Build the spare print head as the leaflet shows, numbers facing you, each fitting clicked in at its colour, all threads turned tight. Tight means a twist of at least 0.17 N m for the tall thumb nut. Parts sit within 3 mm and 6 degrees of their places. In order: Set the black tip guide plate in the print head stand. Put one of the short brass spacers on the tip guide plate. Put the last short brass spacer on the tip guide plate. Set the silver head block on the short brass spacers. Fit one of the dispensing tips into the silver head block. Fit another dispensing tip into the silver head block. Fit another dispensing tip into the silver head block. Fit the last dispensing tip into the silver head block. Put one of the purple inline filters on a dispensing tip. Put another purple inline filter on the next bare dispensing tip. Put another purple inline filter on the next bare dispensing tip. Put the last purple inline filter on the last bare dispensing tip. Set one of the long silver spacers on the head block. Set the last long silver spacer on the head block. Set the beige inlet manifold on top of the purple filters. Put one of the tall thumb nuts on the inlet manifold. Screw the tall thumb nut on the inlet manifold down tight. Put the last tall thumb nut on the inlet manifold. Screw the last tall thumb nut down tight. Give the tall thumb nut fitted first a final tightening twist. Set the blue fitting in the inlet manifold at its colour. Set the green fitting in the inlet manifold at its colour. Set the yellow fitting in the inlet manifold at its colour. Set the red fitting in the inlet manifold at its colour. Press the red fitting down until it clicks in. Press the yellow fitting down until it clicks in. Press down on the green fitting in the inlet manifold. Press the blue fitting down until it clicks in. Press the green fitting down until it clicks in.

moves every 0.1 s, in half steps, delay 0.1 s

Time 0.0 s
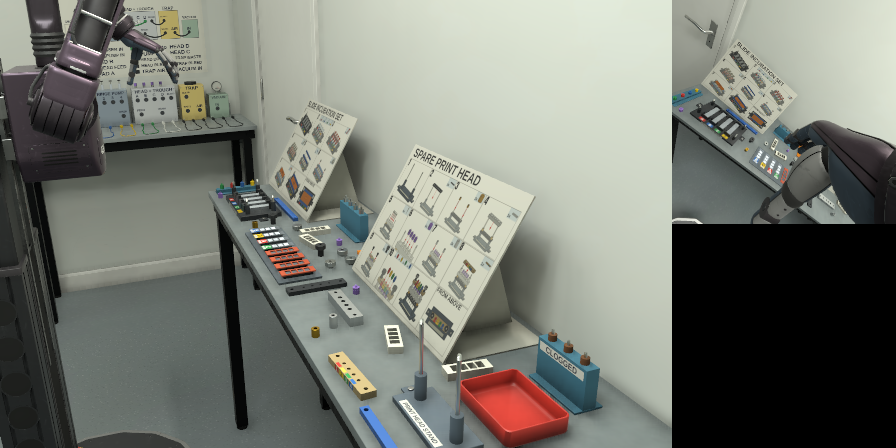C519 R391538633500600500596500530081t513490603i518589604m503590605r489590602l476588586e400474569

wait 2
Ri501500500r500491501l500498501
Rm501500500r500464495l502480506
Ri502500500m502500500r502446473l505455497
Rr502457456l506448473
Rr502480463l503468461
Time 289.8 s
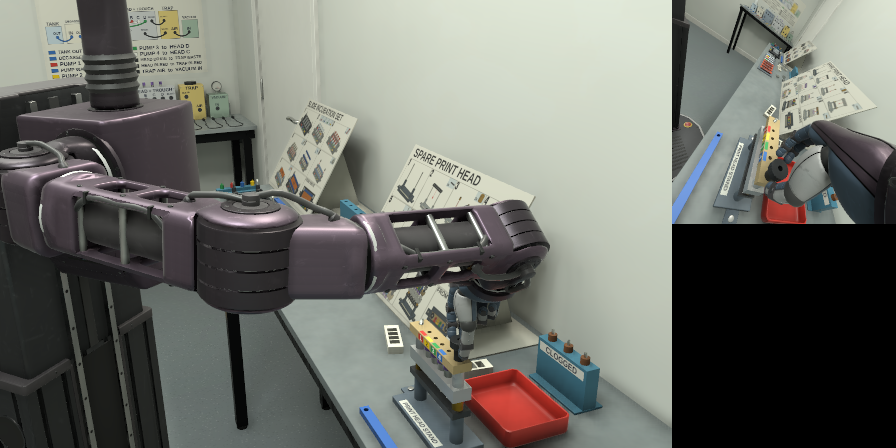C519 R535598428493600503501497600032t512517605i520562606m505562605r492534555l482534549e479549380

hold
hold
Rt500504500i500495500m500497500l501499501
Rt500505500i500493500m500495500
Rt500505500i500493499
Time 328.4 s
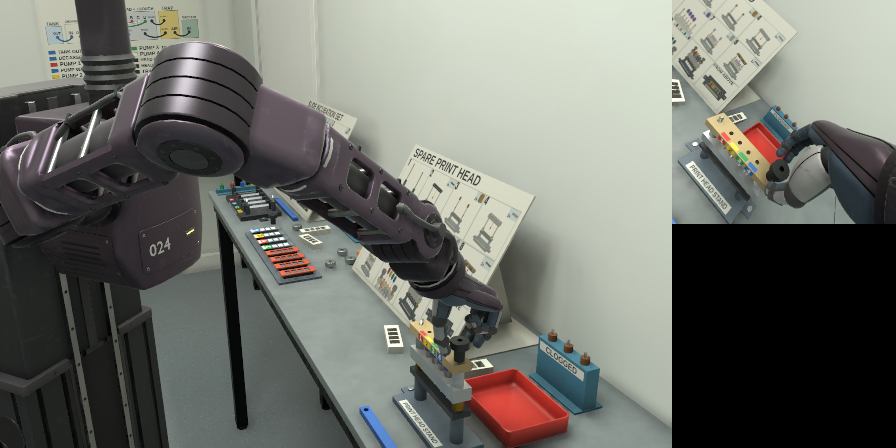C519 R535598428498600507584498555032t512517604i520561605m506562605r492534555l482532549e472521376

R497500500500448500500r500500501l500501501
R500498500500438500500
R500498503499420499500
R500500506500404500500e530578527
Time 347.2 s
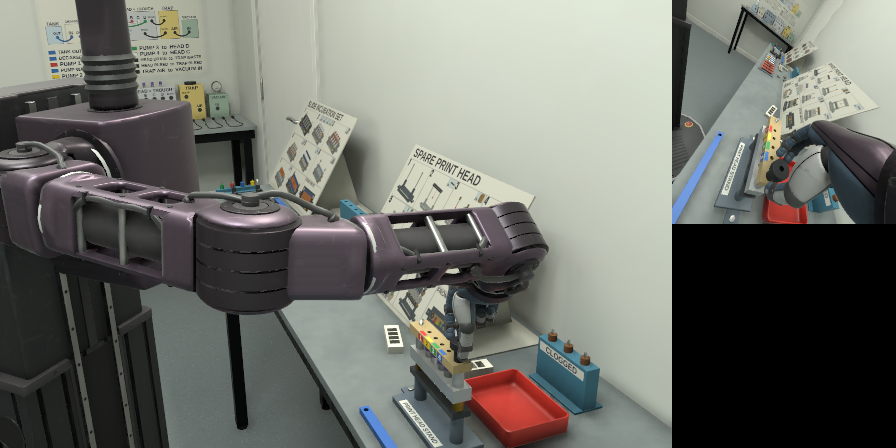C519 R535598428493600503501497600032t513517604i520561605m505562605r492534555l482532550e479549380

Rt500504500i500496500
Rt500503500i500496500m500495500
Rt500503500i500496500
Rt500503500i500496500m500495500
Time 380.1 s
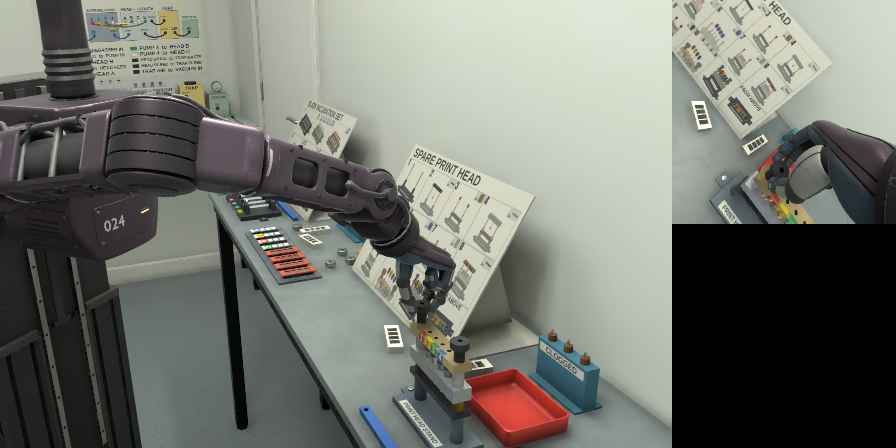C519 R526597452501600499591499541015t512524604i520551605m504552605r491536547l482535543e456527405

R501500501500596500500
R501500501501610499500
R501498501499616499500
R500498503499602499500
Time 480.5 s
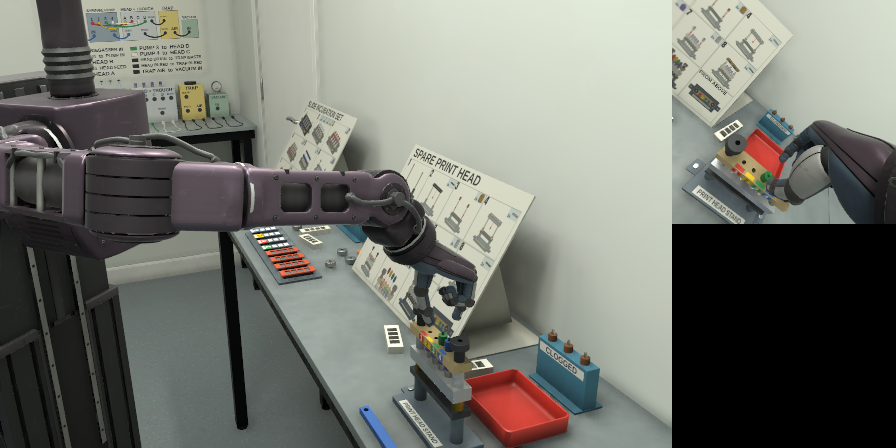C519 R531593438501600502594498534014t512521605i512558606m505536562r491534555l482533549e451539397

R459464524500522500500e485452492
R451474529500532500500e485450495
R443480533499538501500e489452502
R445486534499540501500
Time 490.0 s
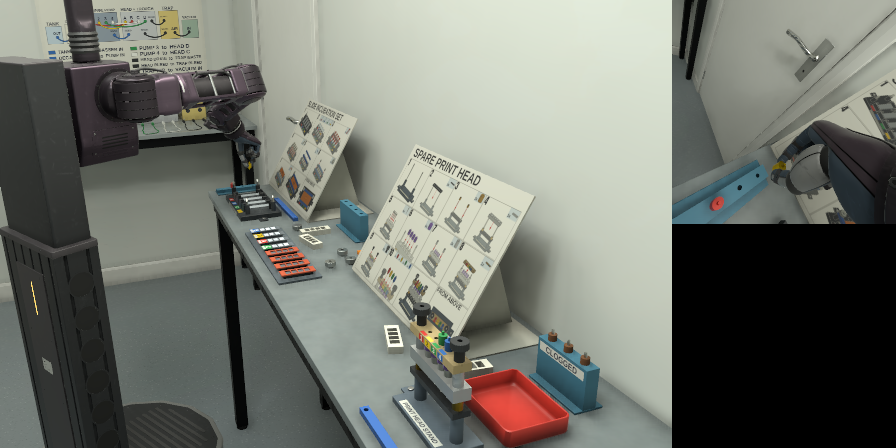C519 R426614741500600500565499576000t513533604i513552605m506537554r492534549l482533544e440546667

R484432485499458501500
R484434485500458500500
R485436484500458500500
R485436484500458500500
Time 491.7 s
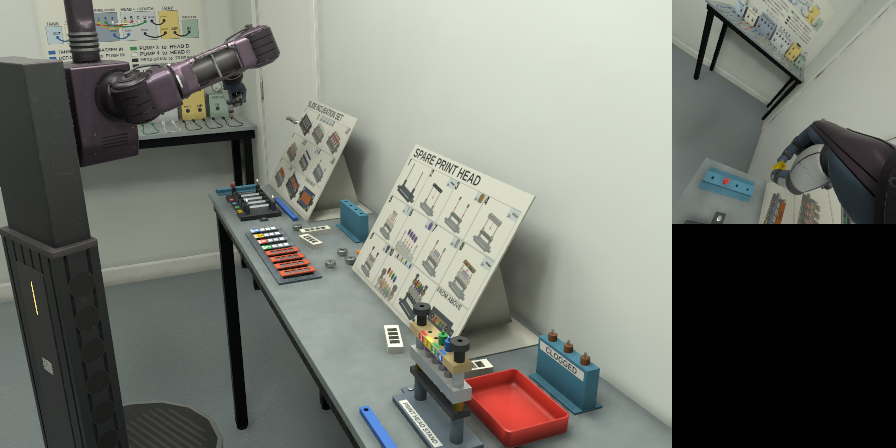C519 R419575732500600500493500600000t513533604i513552605m506537553r492534548l482534543e451523648

B502488486
B502482477
B502475470
Rt502508497m500500499r500501499l500501499 B503469462
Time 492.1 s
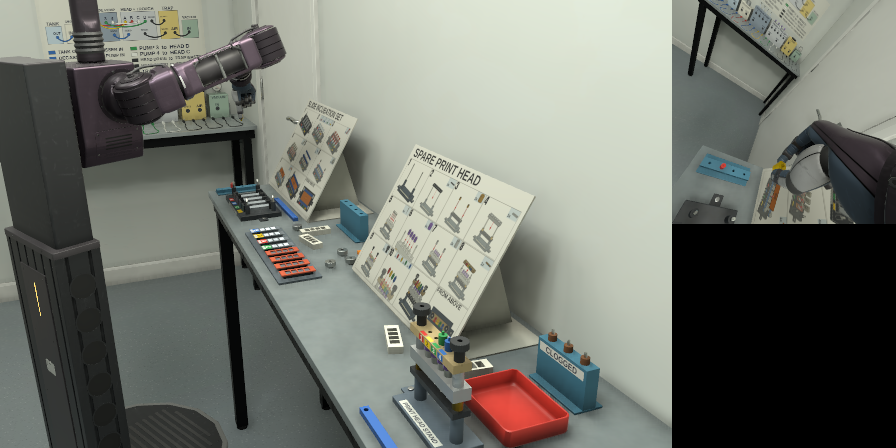C519 R428576725500600500498500600000t513533604i513552605m506537553r492534548l482534543e455523642

B504463456
B504458449
B504452443
B504449438
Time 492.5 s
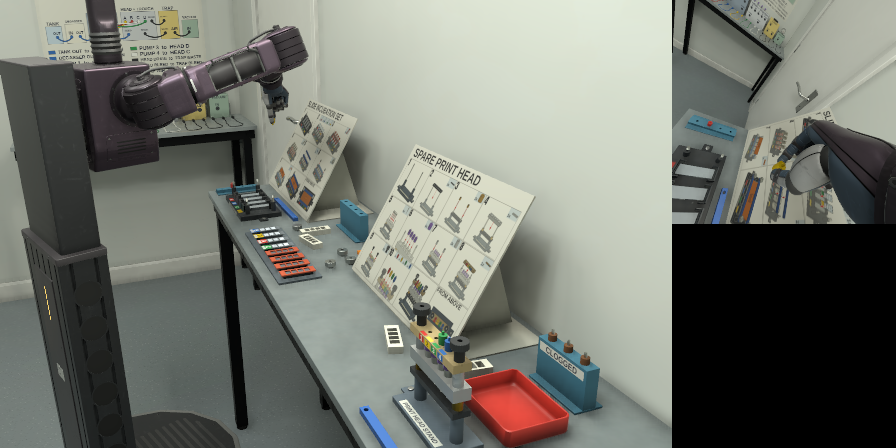C519 R455576703500600500512500599000t513533604i513552605m506537552r492535547l482535543e470523619

B504445433
B504441428
B504437424
R499498496 B504435422
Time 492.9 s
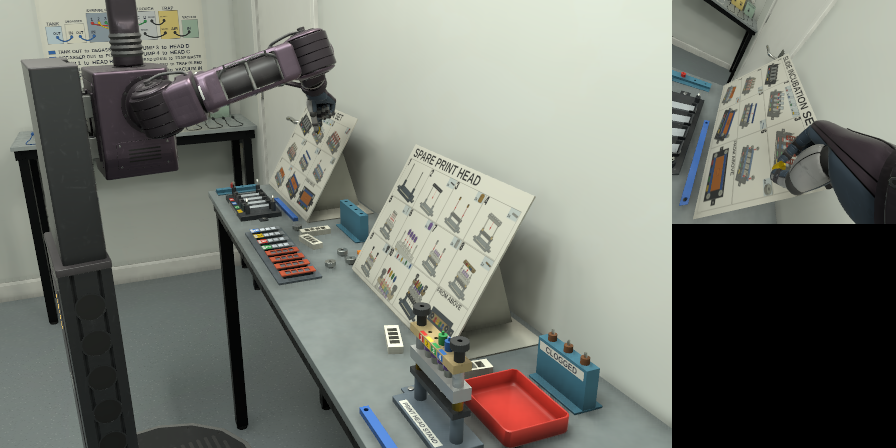C519 R488576663500600500532500595000t513533604i513552605m506537552r492535547l482535543e485523579

B504434420
B504432418
B504431417
B505431417
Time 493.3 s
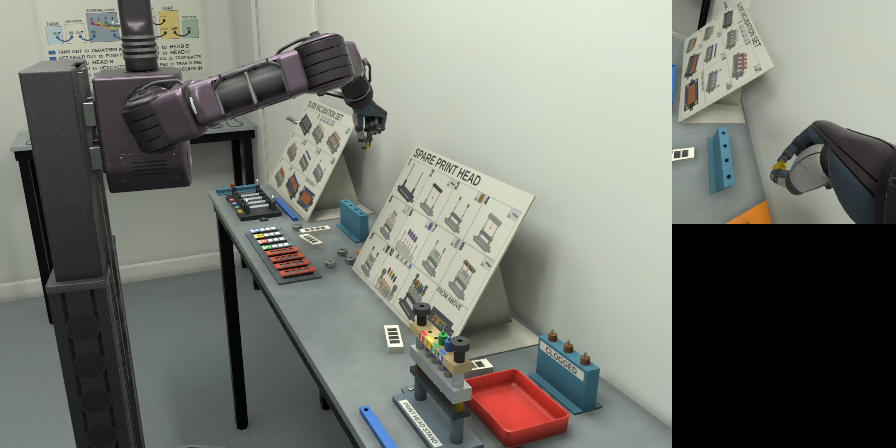C519 R516576609500600500554500584000t513533604i513552605m506537552r492535547l482535543e492522529

B504433418
B504435420
B504436422
B504437424
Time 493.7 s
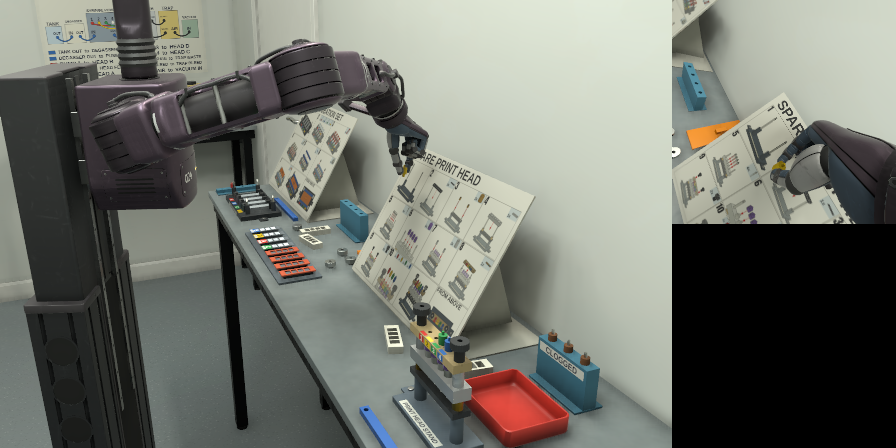C519 R530575549500600501572500569000t513533604i513552605m506537552r492535547l482535543e487522478

B504441429
B504444433
B504449438
B504453442
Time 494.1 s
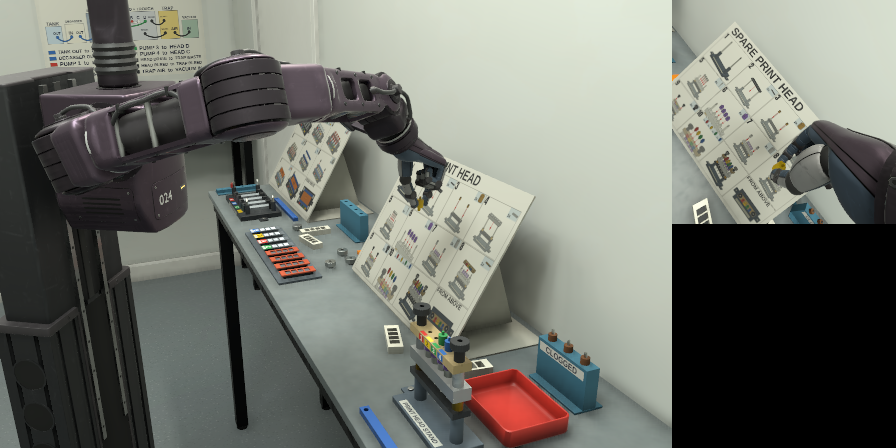C519 R530575497500600501585500552000t513533604i513552605m506537552r492535547l482535543e473522435

B504459450
B504463456
B503469463
B503475470
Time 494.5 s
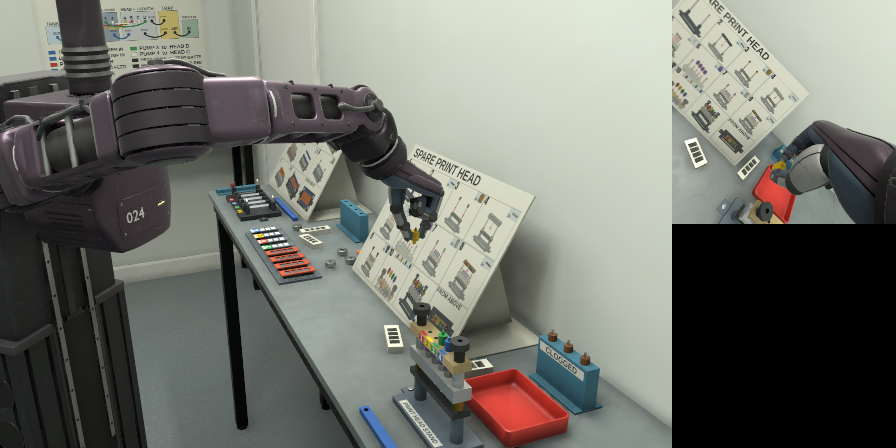C519 R523575461500600501592500539000t513533604i513552605m506537552r492535547l482535543e457523406

B502482478
B502489485
B501495493
hold
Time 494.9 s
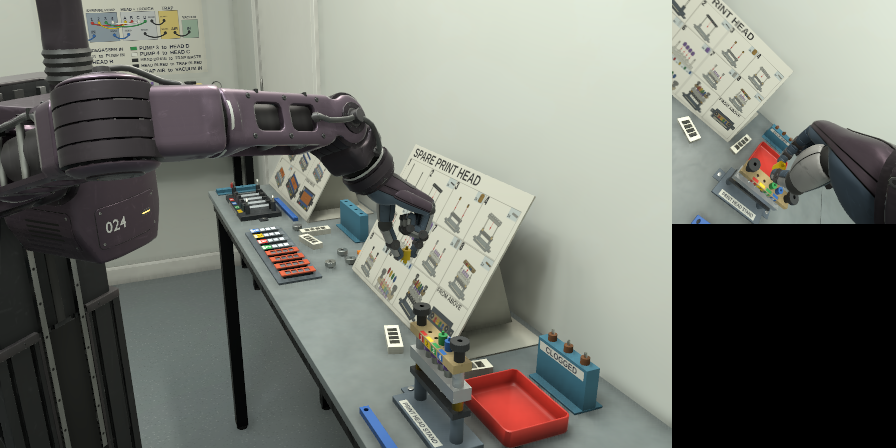C519 R519575447500600501594500534000t513533604i513552605m506537552r492535547l482535543e449523394

hold
hold
hold
hold
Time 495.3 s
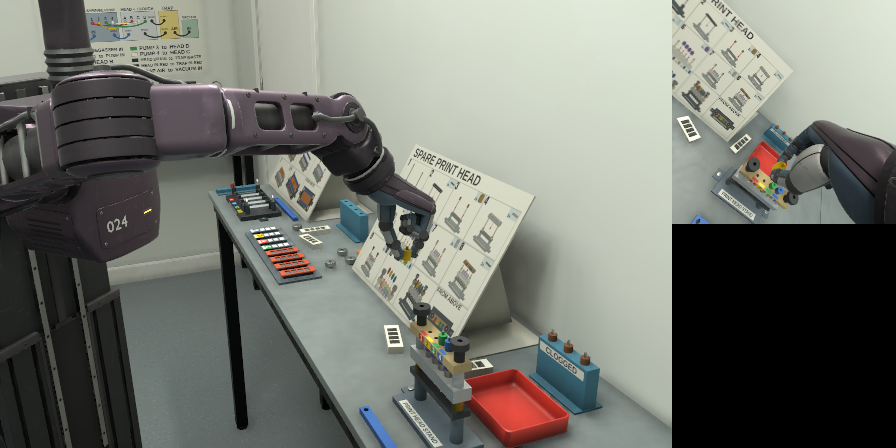C519 R519575447500600500594500534000t513533604i513552605m506537552r492535547l482535543e448523393

hold
hold
R511518498
R527540491
R540562485t501507498i501491497r499501500
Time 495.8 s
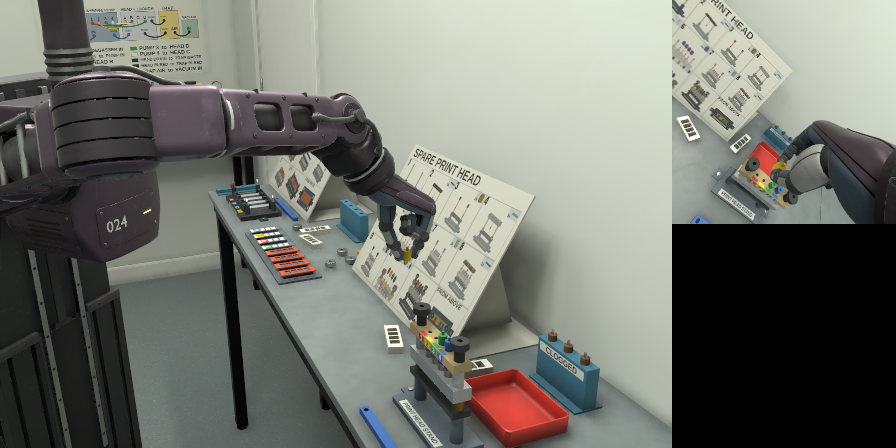C519 R520576446500600500594500534000t513533604i513552605m506537552r492535547l482535543e448523393

R546572482
R539576486
R526568493
R511554498e510524507
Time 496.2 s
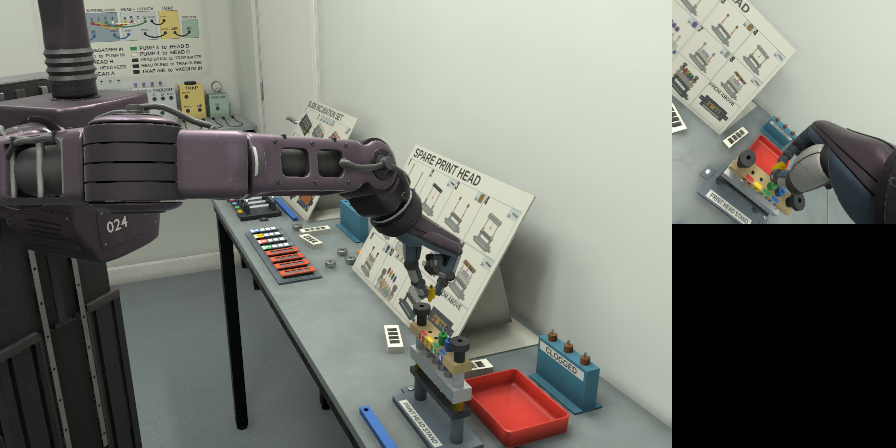C519 R528589443500600501594500534000t513532604i513552605m506537552r491536547l482535543e453533395

R503538500e508516506
R499520501
hold
hold
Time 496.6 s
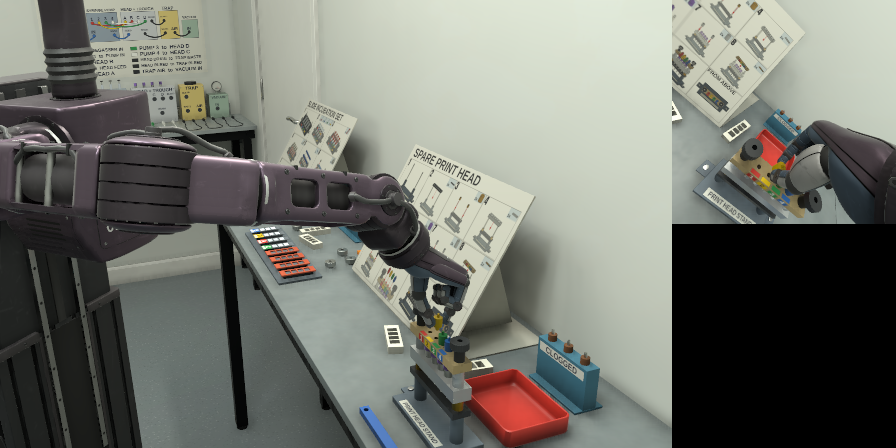C519 R530598442500600500594500534000t513532604i513552605m506537552r491536547l482535543e455537396

hold
R499500501500500497500
R496500501500500494500
R496502501499500493500
R496504501500500494500
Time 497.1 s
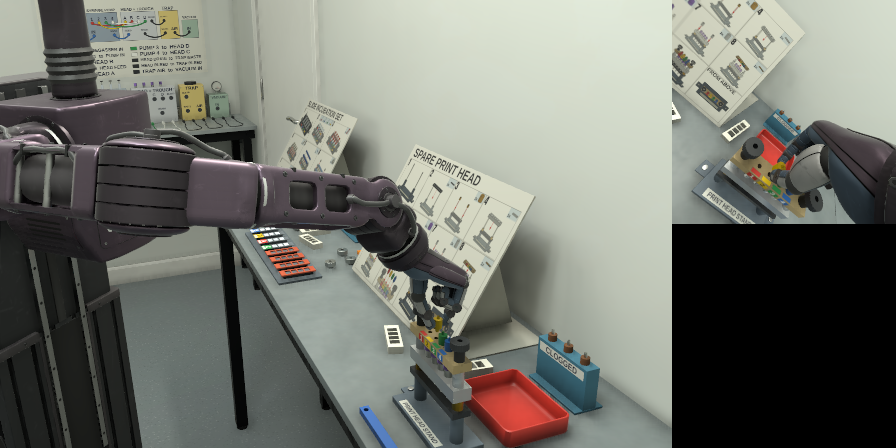C519 R529598442502600501594498534000t513532604i513552605m506537552r491536547l482535543e454537396

R499508501
R499514501t500509497
R499514501
R498512504
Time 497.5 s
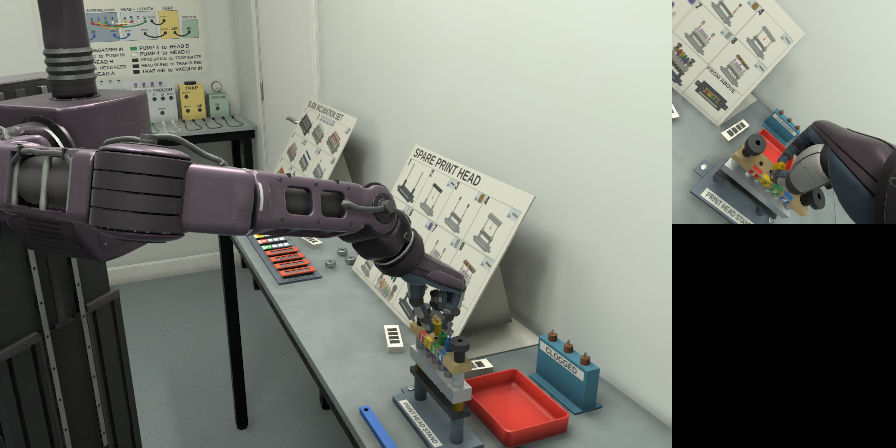C519 R529600442504600501594496534000t513532604i513552605m506537552r491536547l482535543e454539395

R498508504
hold
R499500501
hold
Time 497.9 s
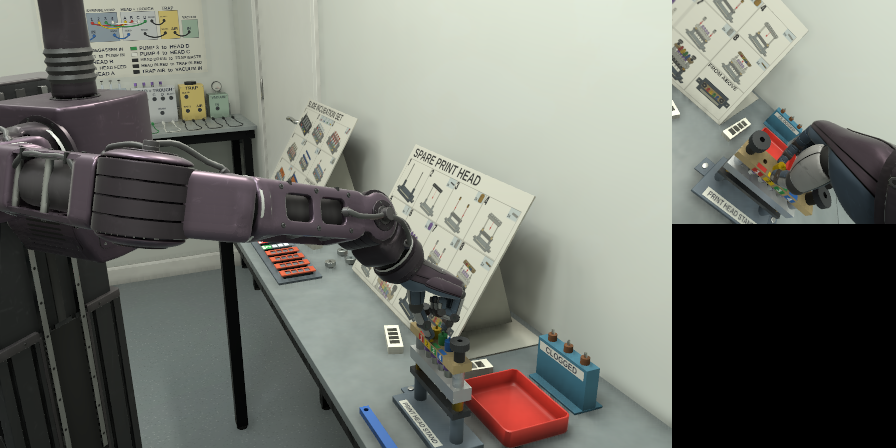C519 R529602442504600501594496534000t513532604i513552604m506537552r491536547l482535543e454540395

hold
Rt501504499i501496499
Rt499500500i500499500
Rt500498500i500502500
Rt500496500i500504500
Rt500491500i500506500m500500502r500500501l500500501
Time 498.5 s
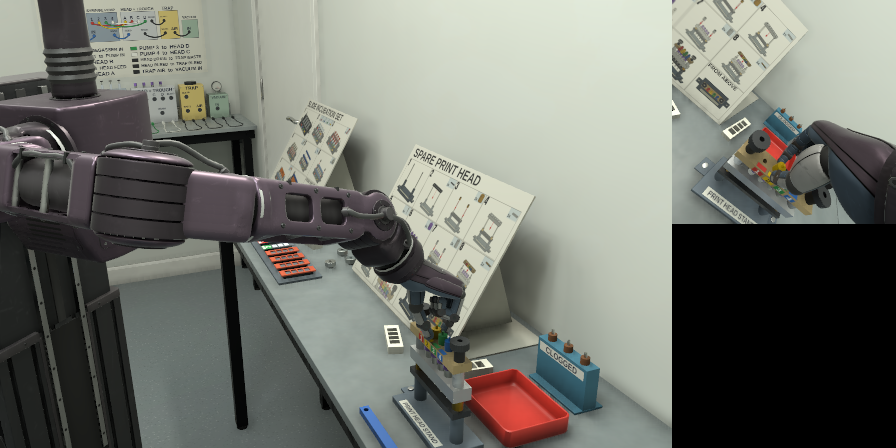C519 R529602442504600501594496534002t512531604i513553605m506537552r491536547l482535543e454540395

Rt500491500i500506500m500499505r500500503l501497503
Rt500494500i499501500m500500506r500499503l500499503
Rm500500505r500498505l501499505
Rm500500505r500499504l500500504
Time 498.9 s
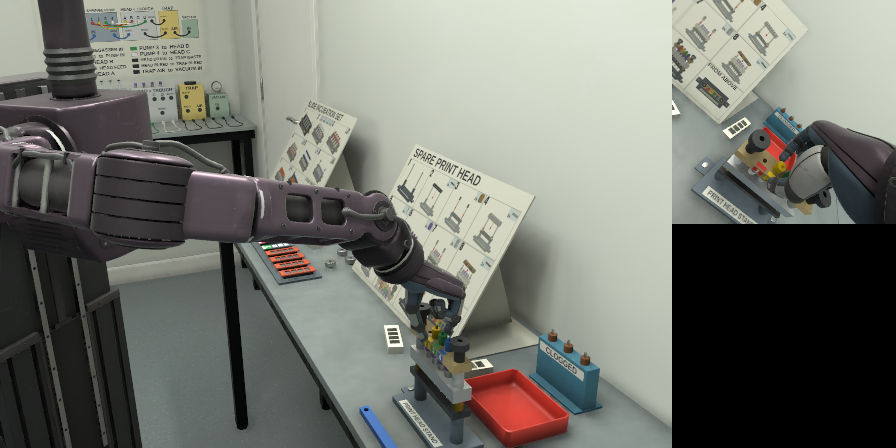C519 R529602442504600501594496534013t512522604i513559605m506537557r491536550l482533545e454540395

Rm500500502r500500503
Rm500500502r500500502l500499502
Rm500500502l500500501
R500490503
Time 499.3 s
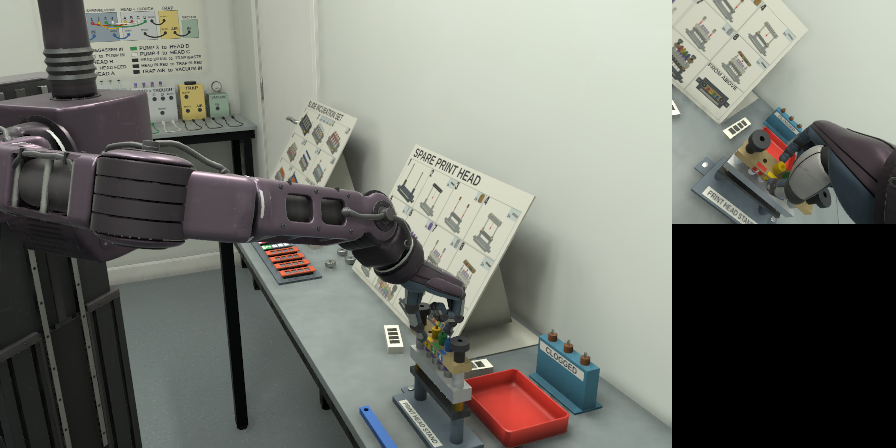C519 R529602442504600501594496534013t512521604i512557605m506537561r491534554l482533549e454540395

R500476503r500500501
R498458504
R498442504r500499501
R493438507
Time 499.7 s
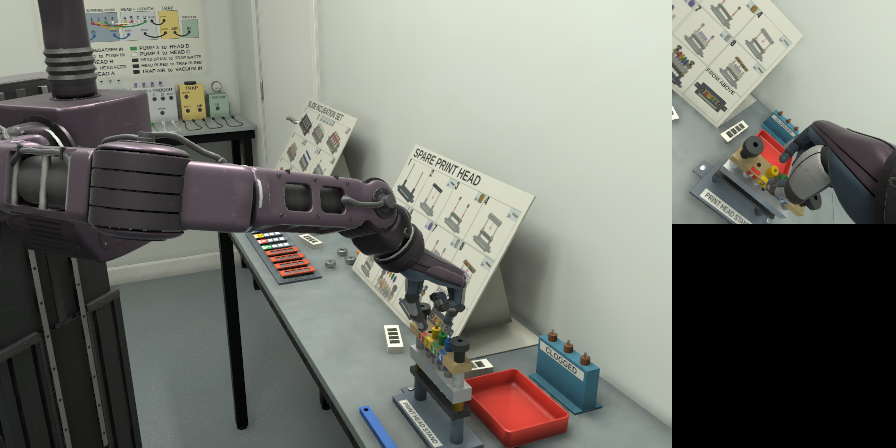C519 R529597442504600501594496534013t512521604i512557605m506536562r491534555l482533550e453538395

R483442511e487460495
R470454517e486462494
R457464524e482466489
R454474526
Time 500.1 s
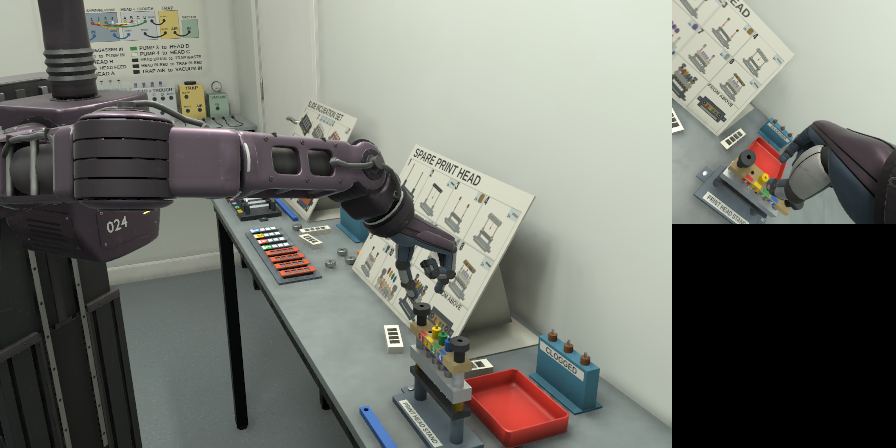C519 R525586444504600501594496534013t512521604i512557605m506536562r491533556l482533550e451531394

R457480524
R470488517500500500500
hold
hold
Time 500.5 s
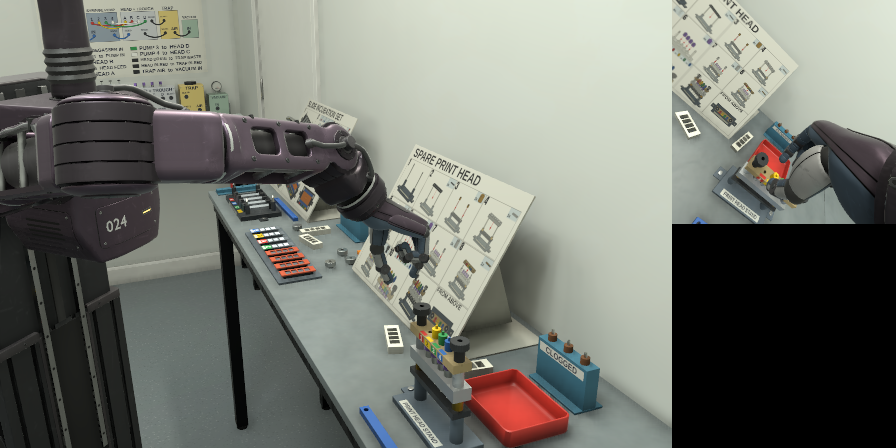C519 R518583447505600501594495534013t512521604i512557605m506536562r491533556l482533550e448527392

R500500503
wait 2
B499503504
B498509511
B496516520
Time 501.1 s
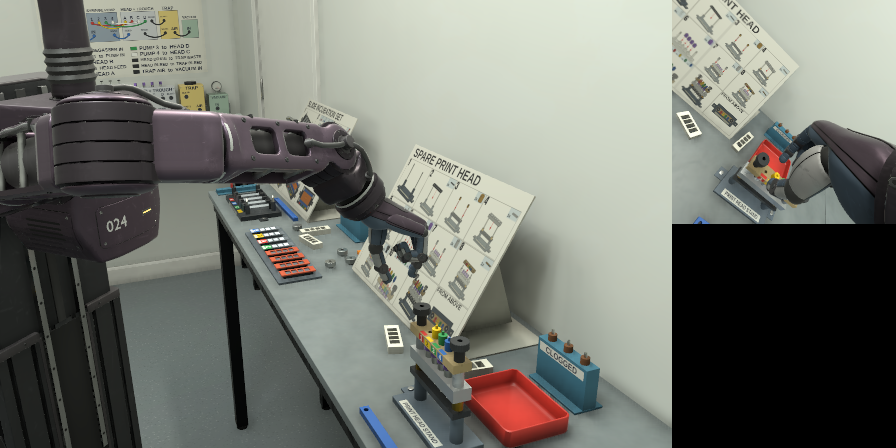C519 R518583448505600501594495534013t512521604i512557605m506536562r491533556l482533550e448527392

B494523527
B492529535
B491534542
B489539549
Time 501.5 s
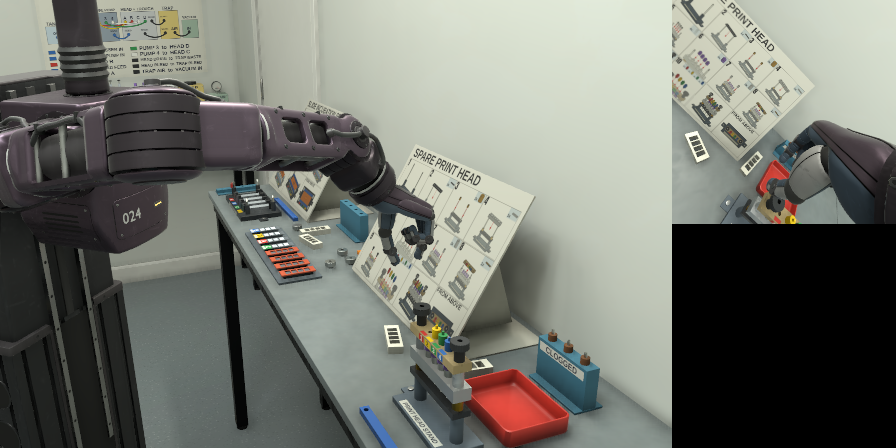C519 R522583467504600501591496541013t512521604i512557605m506536562r491533556l482533550e457527406

B487545556
B485550563
B484554567
B482557571
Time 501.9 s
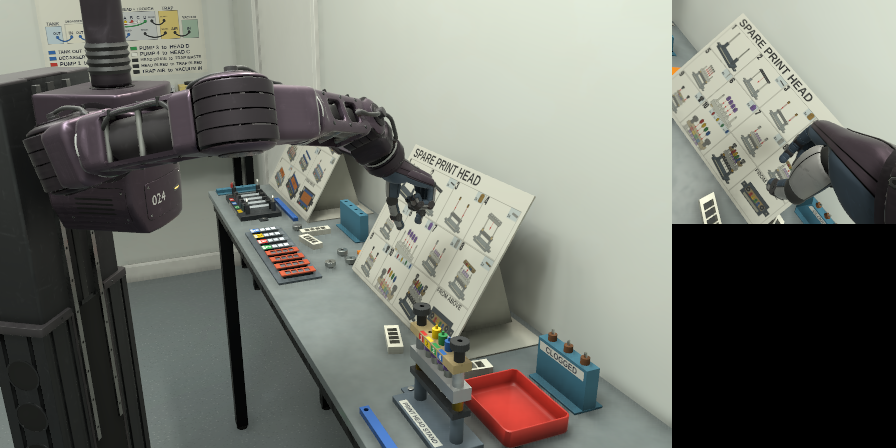C519 R527583507504600502583496555013t512521604i512557605m506536562r491533556l482533550e472527437

B481561576
B480563579
B479566582
B478567584
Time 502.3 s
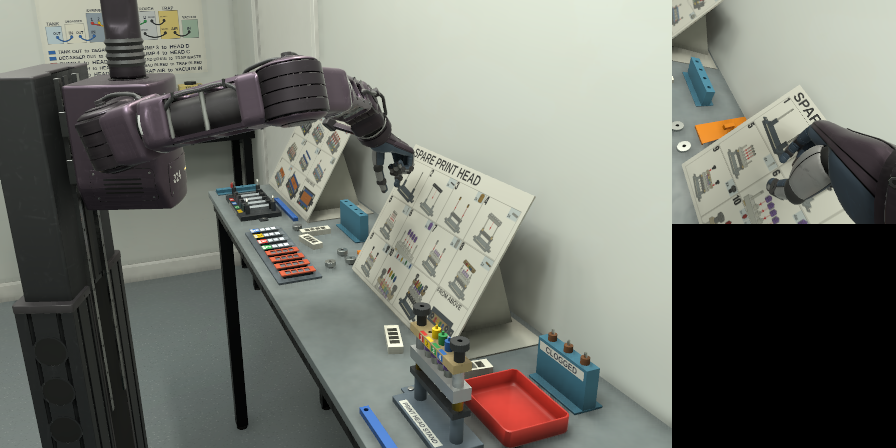C519 R522583562504600503569496572013t512521604i512557605m506536562r491533556l482533550e484527481

B478568585
B478567584
B479567583
B479565582
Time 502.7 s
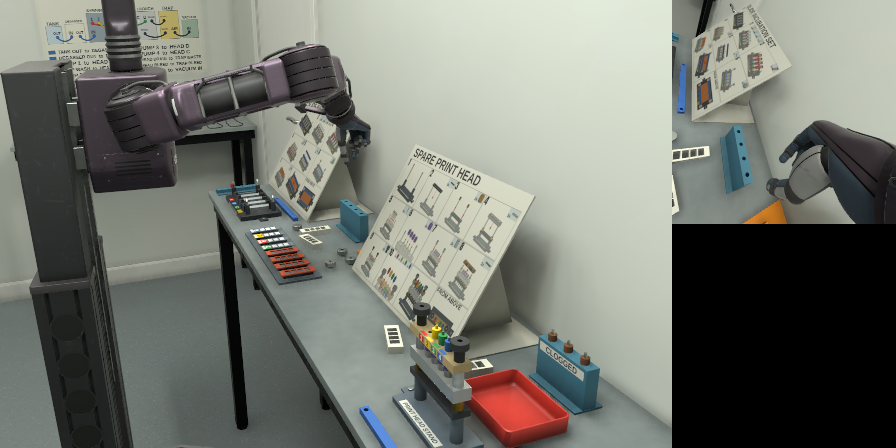C519 R501583622503600503549496587013t512521604i512557605m506536562r491533556l482533550e485526534

B479564581
B480562578
B482559573
B483555569
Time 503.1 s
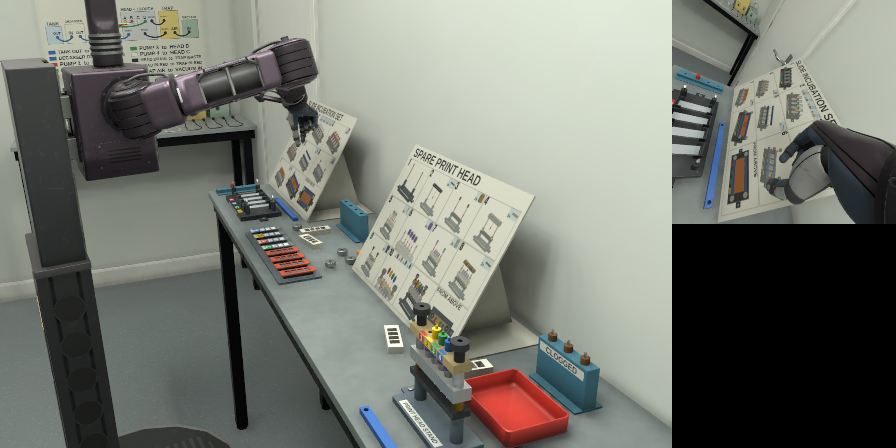C519 R468583672502600504526496596013t512521604i512557605m506536562r491533556l482533550e474527583

B484552565
B486547559
B488542553
B490536545
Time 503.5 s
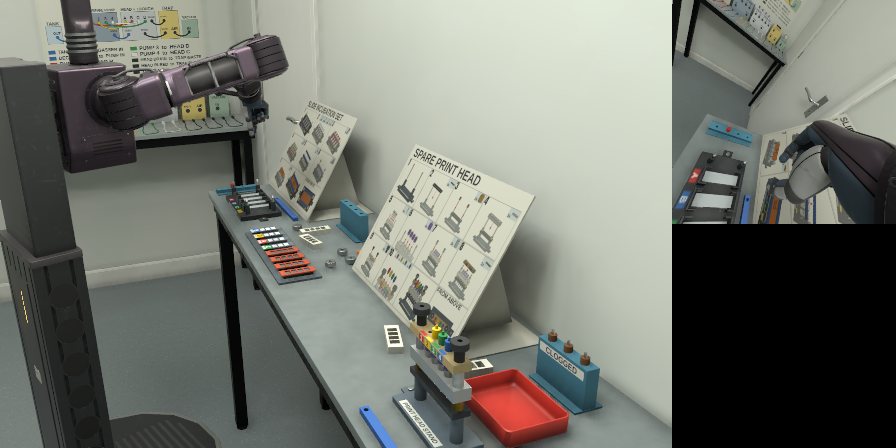C519 R433583706501600504507496600013t512521604i512557605m506536562r491533556l482533550e456527620

B492531538
B493525531
B495518523
B497512515
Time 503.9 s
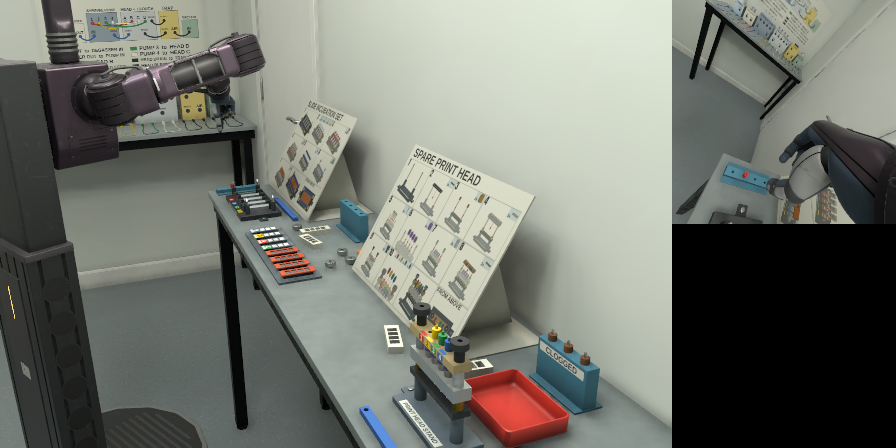C519 R409583724501600504495496600013t512521604i512557605m506536562r491533556l482533550e442527640

hold
hold
hold
hold
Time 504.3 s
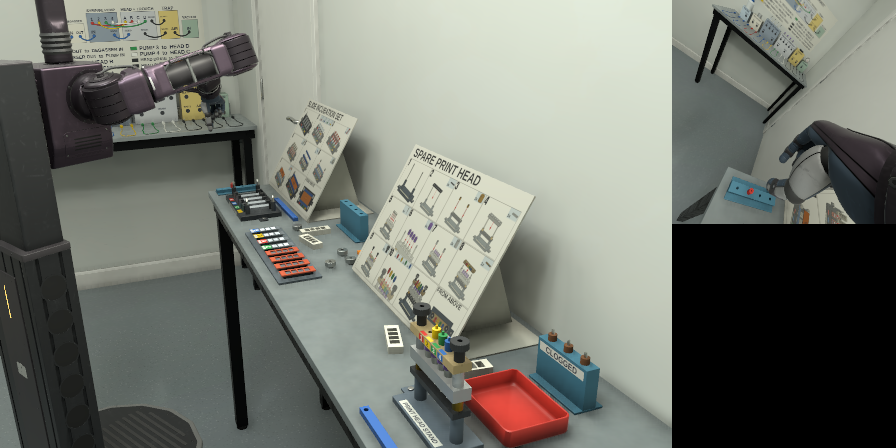C519 R403583727501600504493496600013t512521604i512557605m506536562r491533556l482533550e439527645

hold
hold
R501520507500512500500
R509544513500526500500
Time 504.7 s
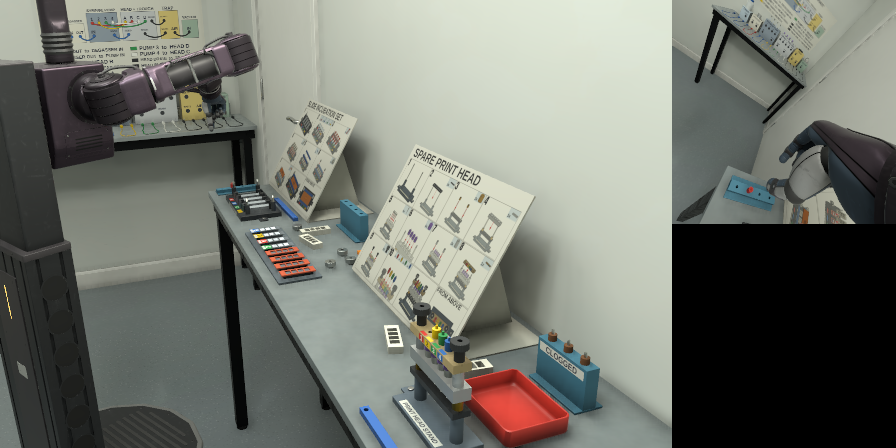C519 R404583727500600505493496600013t512521604i512557605m506536562r491533556l482533550e439527644

R516568521499544501500
R517580525496558501500
R519588526496570501500
R517586528497574500500e462554556
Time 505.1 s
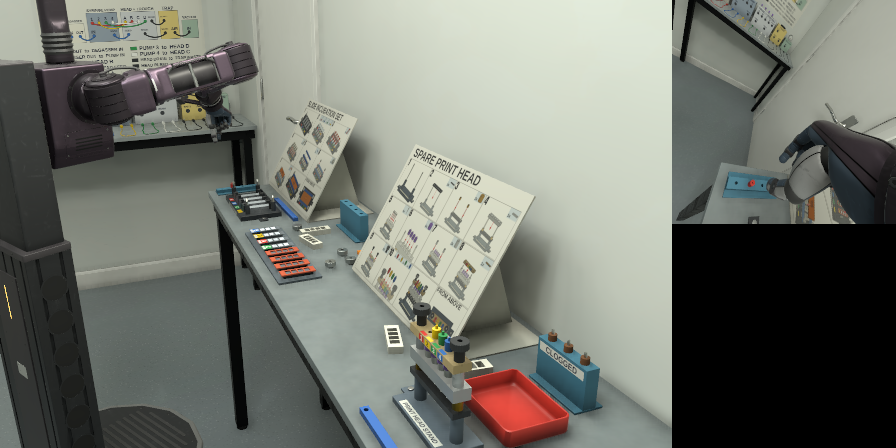C519 R407594730500600503519497598013t512521604i512557605m506536562r491533556l482533550e437533650

R519584526500572500500e458554555
R517582525500568500500
R513576520499556501500
R511568515497544500500
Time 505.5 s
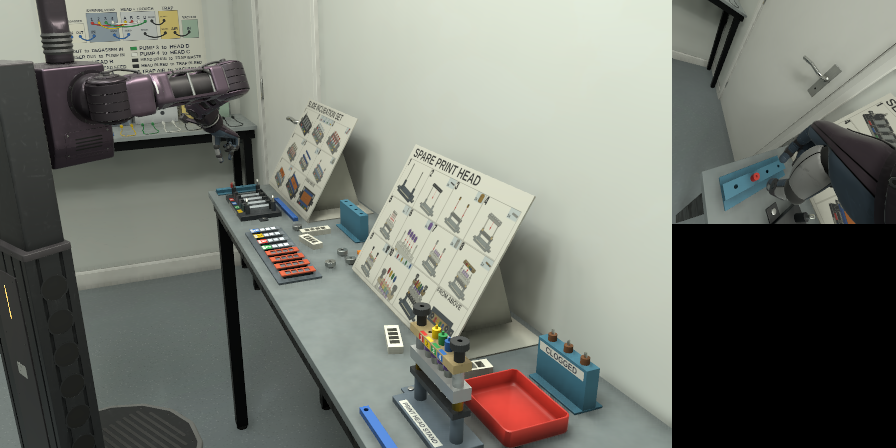C519 R411611735500600501562499579013t512521604i512557605m506536562r491533556l482533550e429544660

R507552510499526499500
R503538506499512499500
R500520500500504500500
R499506499
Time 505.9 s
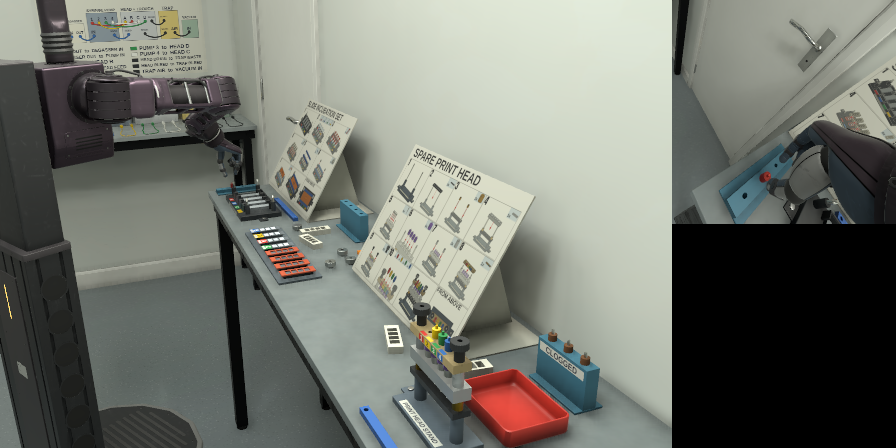C519 R413622738500600500577500564013t512521604i512557605m506536562r491533556l482533550e423553665

hold
hold
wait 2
R500516500501500499500
R501532499
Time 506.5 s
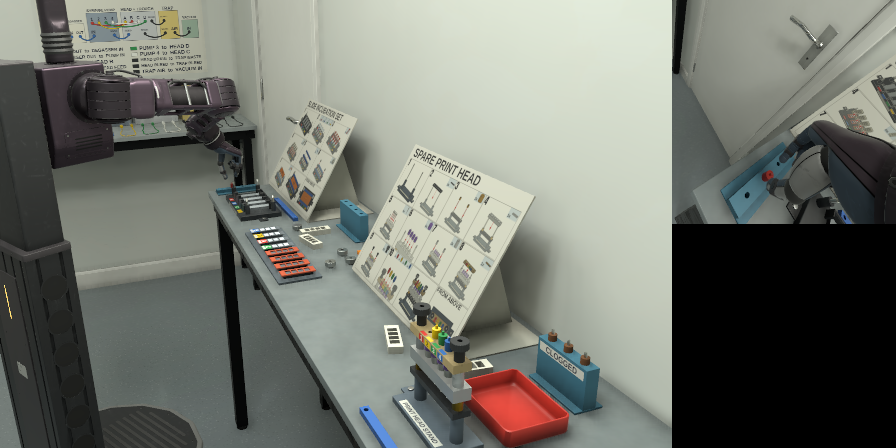C519 R413623738500600500577500564013t512521604i512557605m506536562r491533556l482533550e423554665

R500538497e491520505
R500530500
R497518500
hold
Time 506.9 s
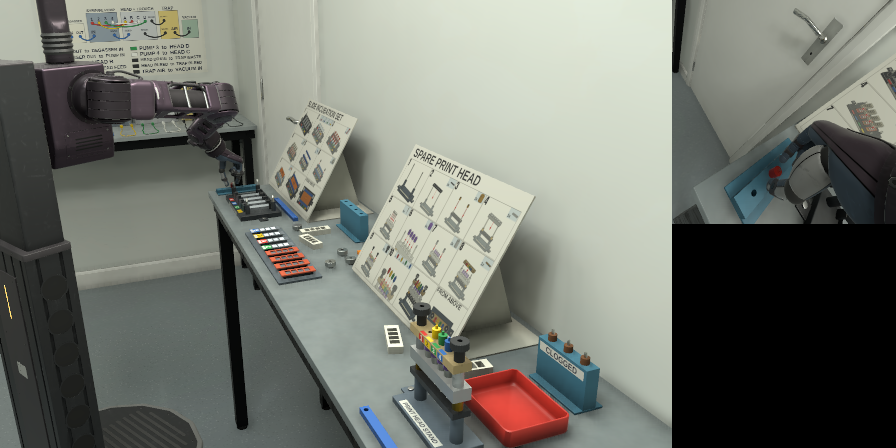C519 R414629738500600500577500564013t512521604i512557605m506536562r491533556l482533550e422557666

hold
hold
hold
Rt500505500i500497500
hold
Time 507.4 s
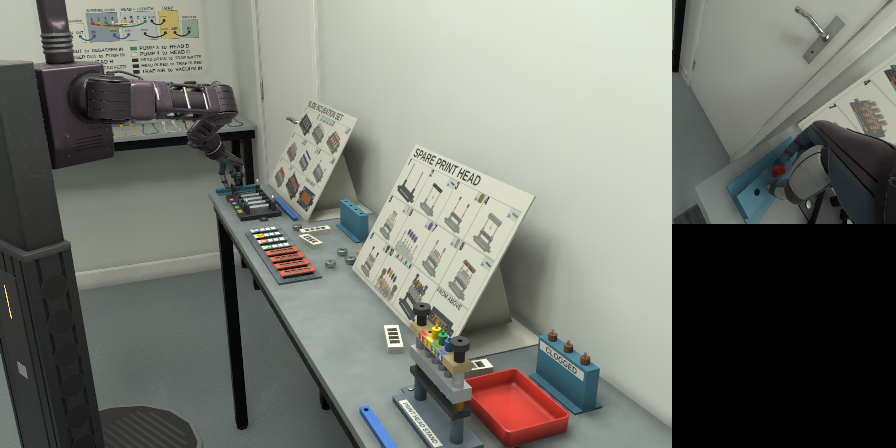C519 R413630738500600500577500564013t512522604i512557605m506536562r491533556l482533550e421558666

Ri500497500
Rt500504500i500497500
Rt500504500i500497500
Rt500504500i500497500
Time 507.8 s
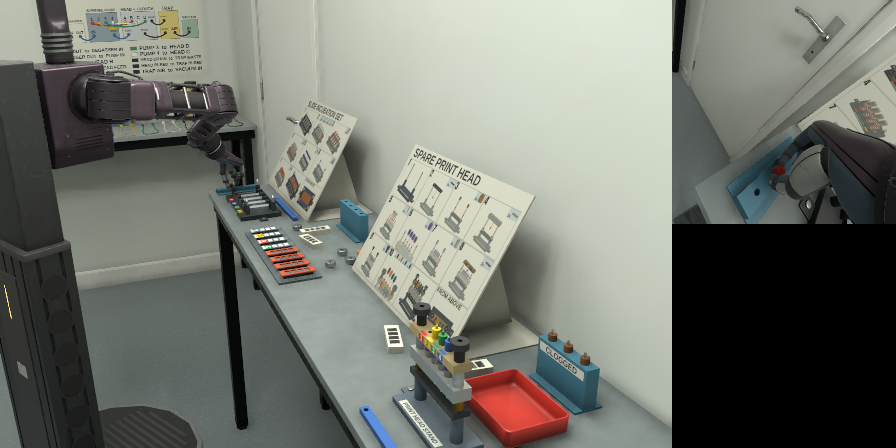C519 R413630738500600500577500564005t513527604i513553605m506536562r491533556l482533550e421558666

Rt500504500i500497500
Rt500499500i500497500
Rt500501500i500499500
Rt501506498i501497499m500500499r500500499l501500500
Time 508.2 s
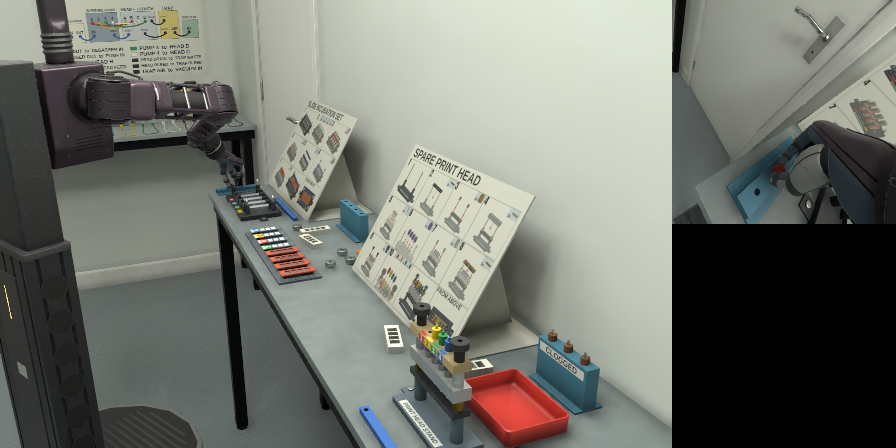C519 R413630738500600500577500564003t513528605i513551605m506537562r491533556l482533550e421558666

Rt501511497i501493498m500500497r500500498l501500498
Rt501512496i501491497r500500497
R499490499m500500497
R499472499i502490497m500500497r500500498l501500498
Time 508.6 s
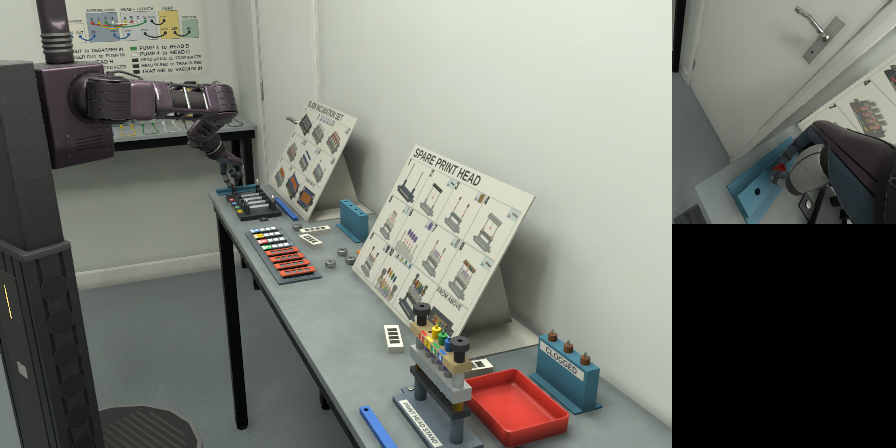C519 R413630738500600500577500564000t513531604i513551605m506537560r491533553l482533548e421558666

R493446495500494500500t501509497r500500498
R486420491500486500500m500500497r500500498l500500498
R479402484500476500500t501508498i501492497r500500498l500500498e532428479
R474394478500468500500t501507498m500500497r500500498
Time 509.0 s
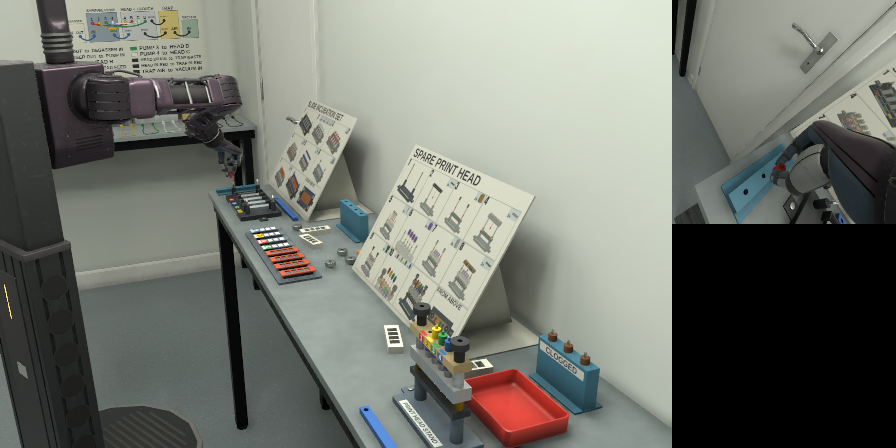C519 R412619737500600501573499568000t513531604i514551605m506537556r492533551l482533546e424552664

R470394476499460499500t501508497r500501498l500501498
R469398475499460499500t501510497i501491497r500501498
R470404476500462500500m500501498e521434467
R471412478499468501500r500501499l500501499
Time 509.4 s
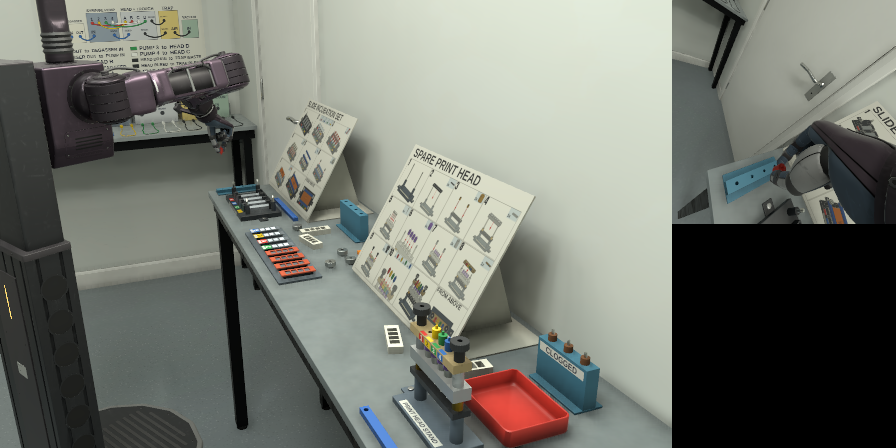C519 R407599732501600501554499584000t513531604i513550605m506537554r492534549l482534544e431538658

R475426482499474501500r500501499
R479442486499482501500t501508497i501492497
R485462492500490500500t501507498i501493498r500501499
R492480497t500504499i500496499m500500501r500501500l500500501
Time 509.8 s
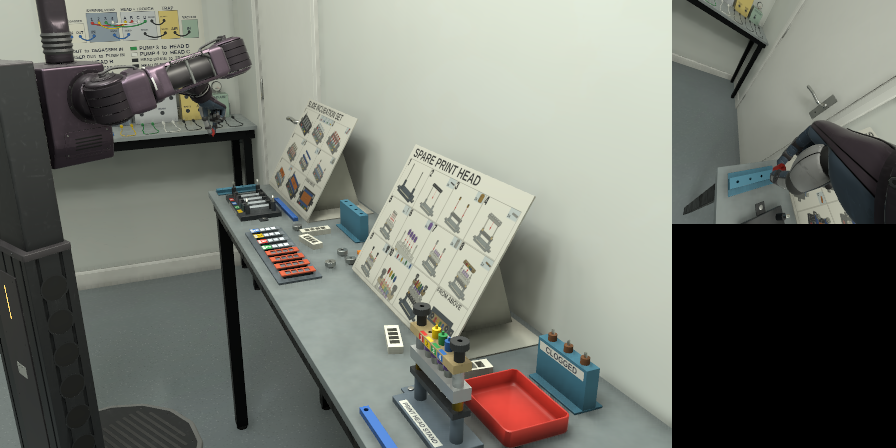C519 R403586729500600500540500592001t513531604i513551605m506538553r492535548l482535543e433529653

R496494498m500499503r500500501l501499502
Rr500500502
Rm500499503
hold
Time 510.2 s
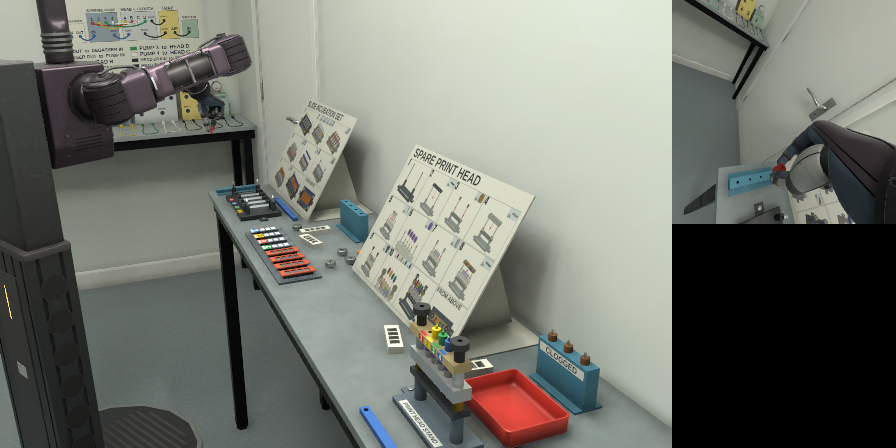C519 R402584728500600500539499592001t513531605i513551605m506537555r492535549l482534545e433527653

B501497496
B502491489
B503484481
B505478473
